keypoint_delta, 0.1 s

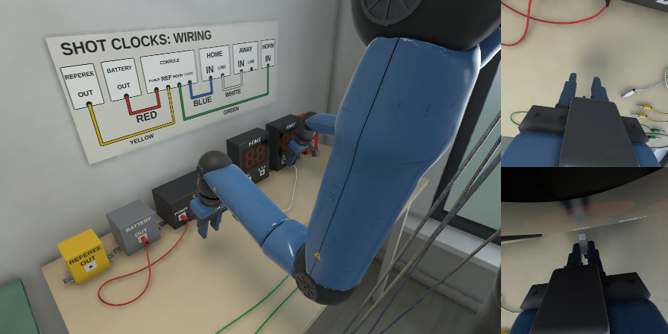R 162 591 1084, -27 93 27, 71 0 71, 15. L -128 522 589, -18 97 19, 71 0 71, 31. Base. Camera 640, -1 49 87, 100 3 0

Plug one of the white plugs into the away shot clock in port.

R492500508510501511489501490 L500500500 B500500500
